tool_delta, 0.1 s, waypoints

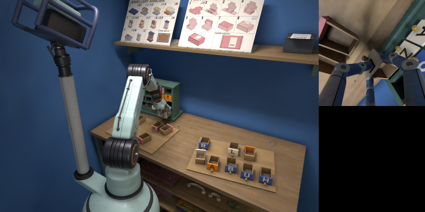R -19 765 1330, 19 92 33, 47 -38 79, 35, tips 0 -9 141, 32 13 146, -31 12 146. Base. Camera 871, -3 47 88, 100 6 0

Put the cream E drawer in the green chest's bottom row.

R499510505503500501485t500503499i477496492m523496492 B500501500
